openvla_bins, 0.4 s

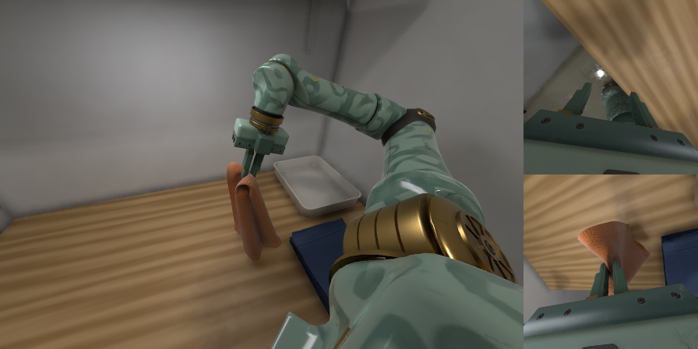R -31 -3 458, -29 82 50, 93 11 36, 9. L -421 357 150, -7 77 63, 59 -48 65, 67. Base. Head -54 36. Camera 1317, 0 -81 -58

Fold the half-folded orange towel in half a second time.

130 120 124 128 131 133 14 128 128 128 128 128 128 155 128 128 128 128 128
